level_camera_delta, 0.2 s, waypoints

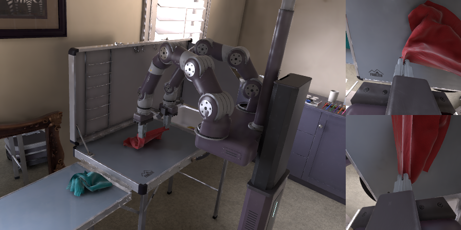R 39 684 1528, -1 100 1, -79 -1 61, 3. L -81 682 1379, -1 100 0, 60 0 80, 4. Base. Camera 1580, 4 37 93, 99 -11 0

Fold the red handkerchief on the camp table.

R517517488497500496502 L517517488497500496502 B500500500
